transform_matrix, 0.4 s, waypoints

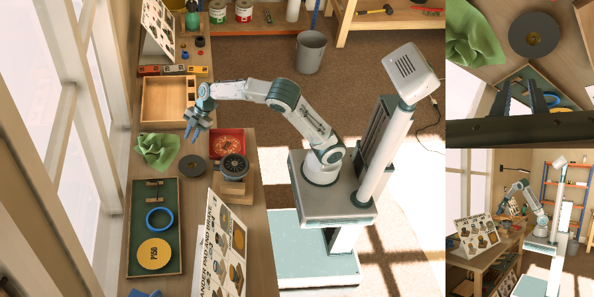R 597 -118 174, 37 26 -89, -77 62 -14, 24. Base. Camera 578 1077 1530, -6 -64 -77, -100 7 2
matrix: -0.518 -0.772 0.369 0.597 -0.739 0.621 0.262 -0.118 -0.432 -0.137 -0.892 0.174; gripper: 0.024
base: 0.000 0.000 0.000

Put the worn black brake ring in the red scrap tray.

matrix: -0.350 -0.910 0.220 0.557 -0.907 0.388 0.164 -0.084 -0.235 -0.142 -0.961 0.219
